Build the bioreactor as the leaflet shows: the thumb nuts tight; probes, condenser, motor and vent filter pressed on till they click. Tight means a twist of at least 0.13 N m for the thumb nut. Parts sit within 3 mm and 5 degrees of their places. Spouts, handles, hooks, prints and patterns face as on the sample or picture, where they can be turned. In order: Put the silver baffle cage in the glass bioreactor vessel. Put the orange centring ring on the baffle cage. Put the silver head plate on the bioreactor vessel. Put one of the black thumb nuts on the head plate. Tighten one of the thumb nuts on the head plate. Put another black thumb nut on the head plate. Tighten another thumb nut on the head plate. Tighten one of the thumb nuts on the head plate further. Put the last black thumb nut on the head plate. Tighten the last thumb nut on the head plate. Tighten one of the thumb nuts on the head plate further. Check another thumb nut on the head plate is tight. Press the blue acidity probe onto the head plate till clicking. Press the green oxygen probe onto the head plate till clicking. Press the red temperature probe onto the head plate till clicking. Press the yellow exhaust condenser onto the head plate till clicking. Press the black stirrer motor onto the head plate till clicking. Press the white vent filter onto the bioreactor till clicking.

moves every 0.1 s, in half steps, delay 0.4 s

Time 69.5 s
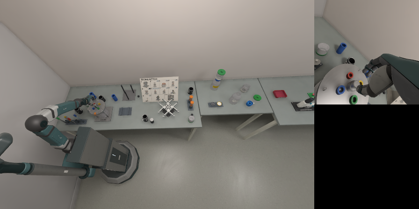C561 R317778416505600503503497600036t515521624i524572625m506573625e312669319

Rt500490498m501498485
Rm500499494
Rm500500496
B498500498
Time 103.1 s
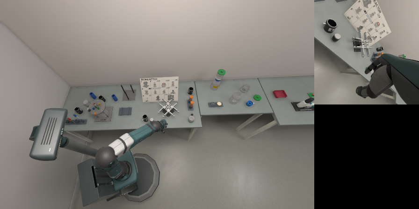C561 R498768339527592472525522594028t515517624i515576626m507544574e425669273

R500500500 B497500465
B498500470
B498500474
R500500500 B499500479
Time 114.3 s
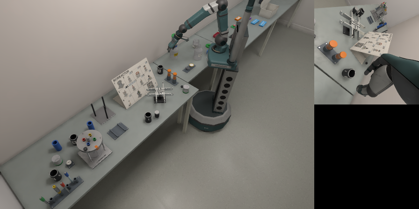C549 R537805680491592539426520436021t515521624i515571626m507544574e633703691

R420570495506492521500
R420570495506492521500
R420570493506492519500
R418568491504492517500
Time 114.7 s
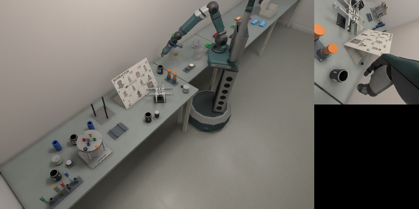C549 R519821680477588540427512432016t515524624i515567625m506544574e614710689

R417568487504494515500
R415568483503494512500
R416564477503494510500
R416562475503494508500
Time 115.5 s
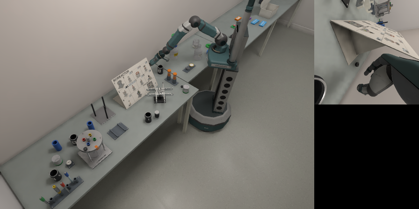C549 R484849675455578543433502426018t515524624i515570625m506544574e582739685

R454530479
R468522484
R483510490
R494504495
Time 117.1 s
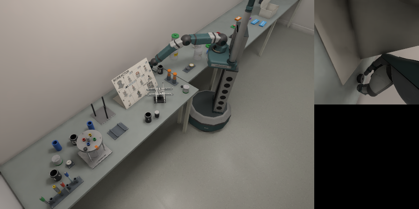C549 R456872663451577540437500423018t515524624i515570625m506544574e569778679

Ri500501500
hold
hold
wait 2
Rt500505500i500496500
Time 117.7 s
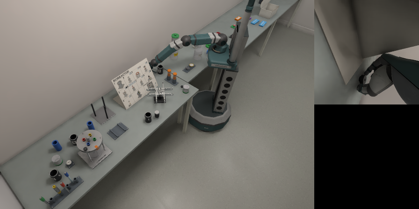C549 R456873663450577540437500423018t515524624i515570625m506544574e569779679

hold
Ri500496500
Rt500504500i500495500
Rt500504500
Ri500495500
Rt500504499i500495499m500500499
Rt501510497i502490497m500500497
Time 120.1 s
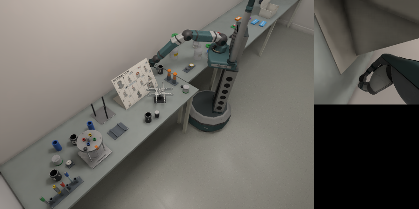C549 R461864666451577541436500423008t515531624i515563625m507544563e571766680

R586436522
R587432516
R586430507
R584428501500498498500
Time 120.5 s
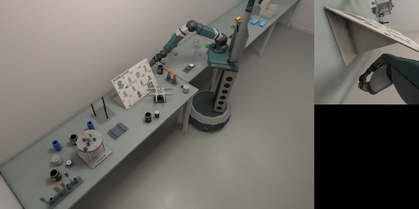C549 R479852673451576542434500424008t515531624i515563625m507544563e578746683

R581426495500496498500
R578424488500496498500
R578422486500494500500
R578422485500494500500
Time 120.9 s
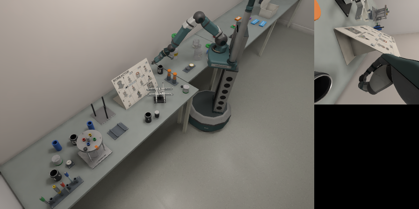C549 R498837675451576542434500424008t515531624i515563625m507544563e592727685

R578422483500494498500
R576424482500494498500
R574426482500492498500
R570430484500492498500
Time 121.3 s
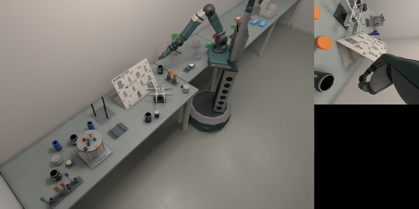C549 R515821673449576540437500422008t515531624i515563625m507544563e610713686

R558442486500494498500
R541460490500496500500
R523476494
hold
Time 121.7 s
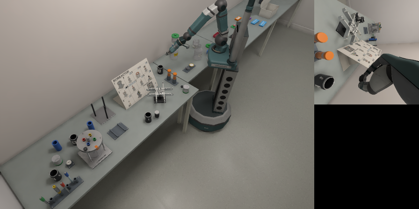C549 R529807670448576538441500419008t515531624i515563625m507544563e632703689

R500496498500500498500
hold
hold
R500500500 B500500499
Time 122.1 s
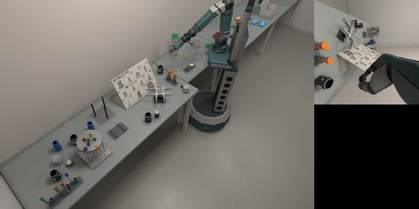C549 R539798668446576536444500417008t515531624i515563625m507544563e647701693

B498500496
B495500491
B492500486
B490500482
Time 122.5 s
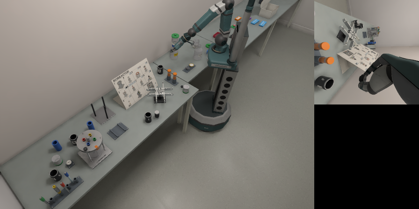C549 R538798668447577536444500417008t515531624i515563625m507544563e647701693

B488500478
B485500473
B483500468
R502500502 B481501464
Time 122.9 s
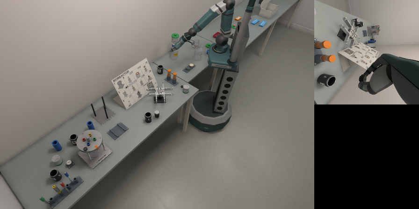C549 R540798670448577537442500419008t515531624i515563625m507544563e649701693

B478501459
B476501456
B474501453
B472501448
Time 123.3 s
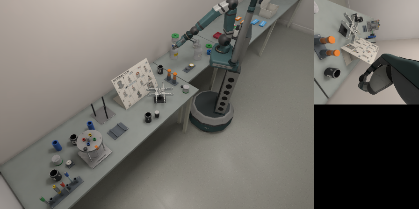C549 R545798680452577542435500424008t515531624i515563625m507544563e655701693

B469502444
B468502440
B466502437
B464502435
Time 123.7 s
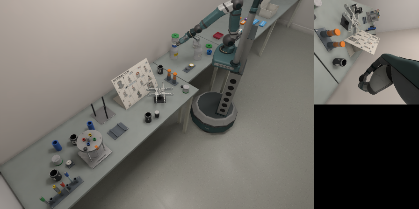C549 R555798694458577548425500434008t515531624i515563625m507544563e665701692

B462502431
R502498500 B461503427
B460503424
R500500502 B458503423
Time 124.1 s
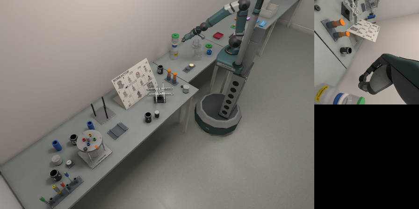C549 R568798709466577554416500446008t515531624i515563625m507544563e678701689

B457503422
B456504419
B455504417
B454504416
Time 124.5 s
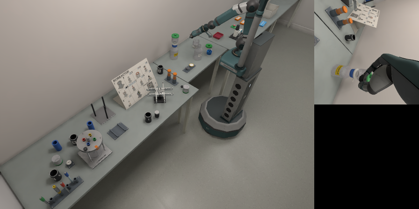C549 R593798727480577561405500468008t515531624i515563625m507544563e693701681

B454504416
B453504413
B452505412
B452505412
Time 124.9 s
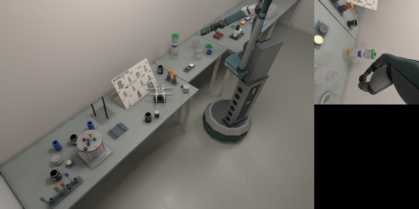C549 R622798737495577564400500492008t515531624i515563625m507544563e708701670

B452505413
B453505414
B453505413
B452505414
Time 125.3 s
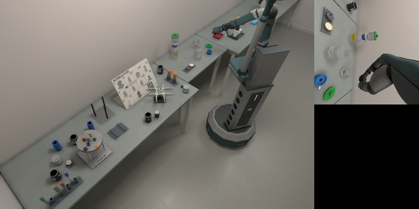C549 R655798741512577563402500519008t515531624i515563625m507544563e720701654

B452505415
B454504417
B455504418
B455504419
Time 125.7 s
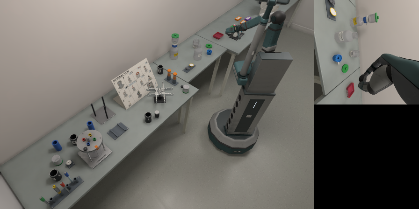C549 R688798736528577558410500544008t515531624i515563625m507544563e727701635

B456504420
B457504423
B458504426
B459504429
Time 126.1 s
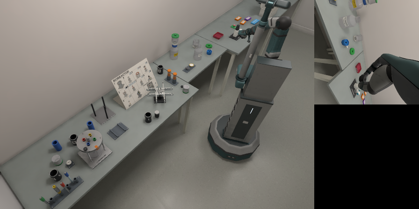C549 R714798725541577550422500563008t515531624i515563625m507544563e730701615

B461503432
B463503435
B464503437
B465503440
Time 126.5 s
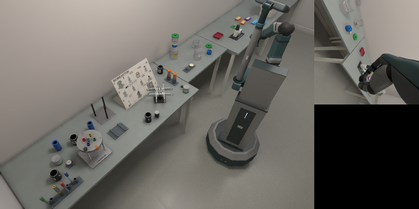C549 R742798704553577537442500582008t515531624i515563625m507544563e727701596

R500500500 B467502445
B469502449
B471502452
B473502456
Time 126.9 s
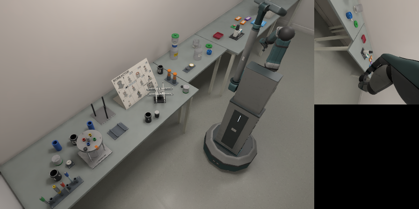C549 R757798686558577526458500591008t515531624i515563625m507544563e721701580

B476501461
B478501465
B480501467
R500500500 B482501469
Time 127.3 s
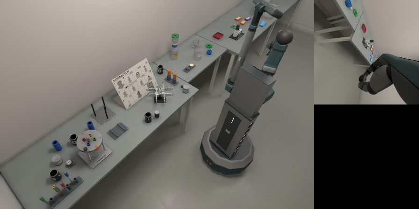C549 R768798664563577514477500597008t515531624i515563625m507544563e714701569

B484501474
B486501478
B489500482
R500500502 B492500485
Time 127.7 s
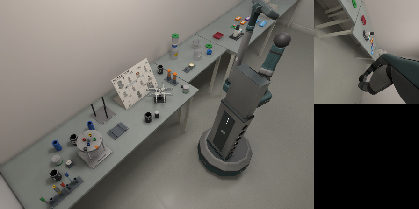C549 R773798650564577507489500599008t515531624i515563625m507544563e707701561

B494500488
B496500491
hold
B497500498
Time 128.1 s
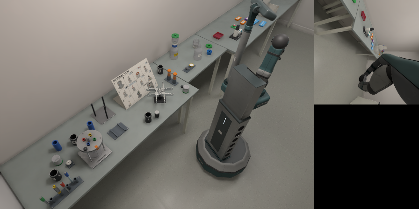C549 R774798642564577503495500600008t515531624i515563625m507544563e703701557

B492500500
B486500503
B480500507
B474500509
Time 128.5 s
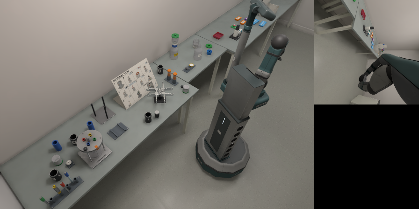C549 R774798640564577502496500600008t515531624i515563625m507544563e701701556

B468500512
R498498498 B463499515
B458499516
B453499516
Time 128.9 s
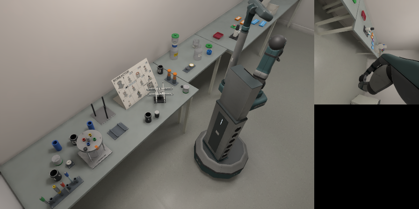C549 R769798637564577502497500600008t515531624i515563625m507544563e697701554

B448499516
B444498517
B440498517
B437498516
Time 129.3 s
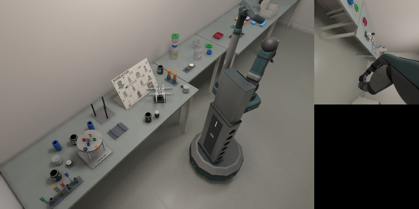C549 R752798633564577503494500600008t515531624i515563625m507544563e683701548

B434498515
B431498515
B429498515
B427498515
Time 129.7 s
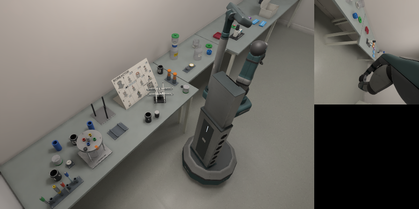C549 R726798625564577506490500600008t515531624i515563625m507544563e661701538

B425498515
B424498514
B424498514
B424498514
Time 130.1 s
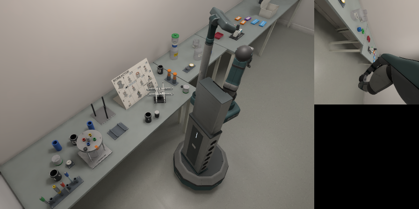C549 R695798614563577509485500599008t515531624i515563625m507544563e636701525

B424498514
B425498513
B427499513
B429499513
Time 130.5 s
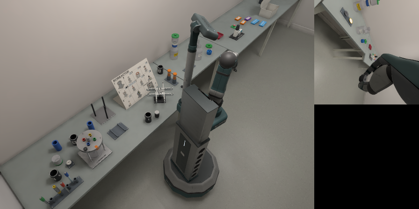C549 R663798601563577512481500598008t515531624i515563625m507544563e608701508

B431499514
B434499514
B437499512
B440499512
